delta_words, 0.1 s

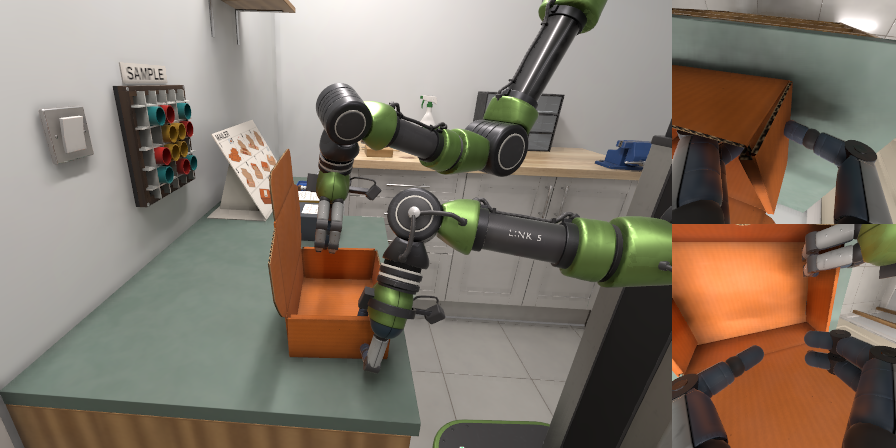R -11 281 562, -9 94 -34, 4 -34 -94, 40, tips 0 -29 129, 12 28 131, -12 28 131. L 57 401 452, -24 93 26, -8 25 -97, 4, tips 0 7 128, 12 -15 128, -12 -14 130. Base. Camera 1240, 1 38 93, 100 -3 0

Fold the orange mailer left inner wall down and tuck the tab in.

R left 10 down 2 near 70 tipnear 13 ccw 1 tipleft 2t500500500i500501500m500500500 L right 0 tipaway 0 close 4t500491495i500507496m500510494
